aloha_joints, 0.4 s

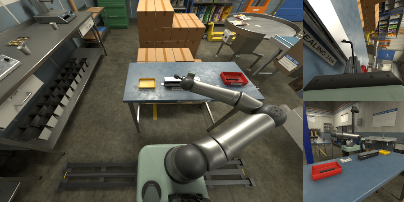R joints 72 80 89 129 37 -82 4, 590 -163 100, 76 -42 -50, 44 -24 87, 4. Torso joints 492. Base. Camera 5 148 633, 58 -1 -81, -2 -100 0
[1.261, 1.391, 1.559, 2.246, 0.648, -1.437, 0.063, 0.04, 0.492, 0.000, 0.000, 0.000]

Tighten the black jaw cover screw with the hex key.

[1.262, 1.386, 1.566, 2.243, 0.657, -1.430, 0.056, 0.00, 0.492, 0.000, 0.000, 0.000]
